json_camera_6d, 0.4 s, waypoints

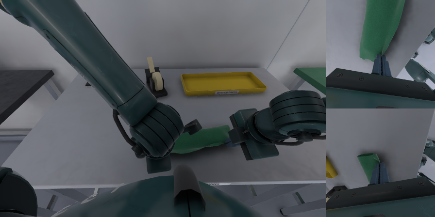R 204 103 395, -5 45 89, 14 89 -44, 2. L -20 123 375, -5 45 89, 14 89 -44, 2. Base. Head 8 45. Camera 390, 0 -70 -71
{"right": {"position": [0.204, 0.103, 0.395], "rotation": [0.989, -0.105, 0.105, 0.141, 0.886, -0.442], "gripper": 0.002}, "left": {"position": [-0.020, 0.123, 0.375], "rotation": [0.988, -0.102, 0.112, 0.141, 0.888, -0.438], "gripper": 0.002}, "base": [0.000, 0.000, 0.000], "head": [0.139, 0.790]}

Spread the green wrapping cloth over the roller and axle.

{"right": {"position": [0.205, 0.107, 0.399], "rotation": [0.989, -0.107, 0.106, 0.143, 0.886, -0.441], "gripper": 0.000}, "left": {"position": [-0.020, 0.127, 0.379], "rotation": [0.988, -0.103, 0.111, 0.142, 0.888, -0.438], "gripper": 0.000}, "base": [0.000, 0.000, 0.000], "head": [0.138, 0.790]}
